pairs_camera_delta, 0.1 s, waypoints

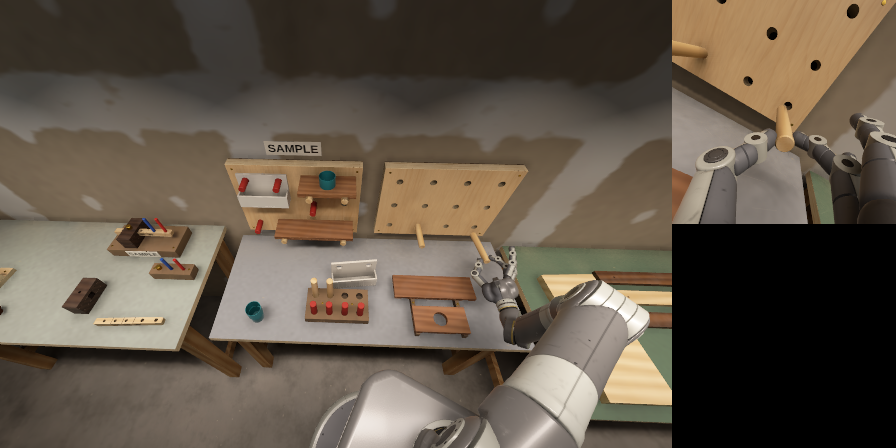R 599 149 1032, 3 -73 69, 87 -32 -38, 17, tips 0 -21 175, 30 94 176, 0 20 177, -30 94 176. Base. Head 28 50. Camera 1045, 0 -64 -77

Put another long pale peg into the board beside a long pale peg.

position x=+10 y=-8 z=+13 rotation rx=+4.5 ry=+0.3 rz=+0.4 grip=-14 thumb thumb_x=+0 thumb_y=+28 thumb_z=-13 index index_x=+0 index_y=+1 index_z=+0 middle middle_x=+0 middle_y=-44 middle_z=-25 ring ring_x=+0 ring_y=+0 ring_z=+0 | base forward=+0 left=+0 turn_left=+0.0
